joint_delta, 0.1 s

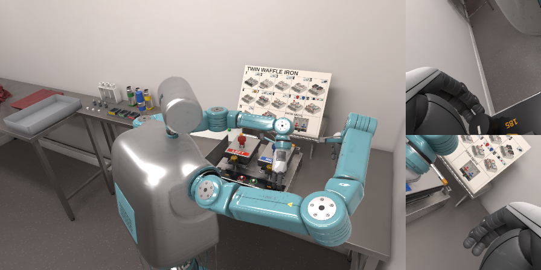R joints 139 70 -109 97 114 -71 -13, 493 -343 291, 0 0 -100, 77 64 0, 34, tips 15 22 125, 23 71 126, 6 71 125. L joints 95 -16 -84 49 119 -82 -75, 410 -168 121, 0 0 -100, 75 67 0, 25, tips 15 -26 124, 24 -66 126, 6 -66 125. Torso joints 283. Base. Camera -252 -741 909, 43 72 -54, 82 -56 -9

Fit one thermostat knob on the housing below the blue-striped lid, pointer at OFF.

R500500500500500500500501t500500500m500500500 L499497500495499500498485t503470489i498516495m499514494 B500500500
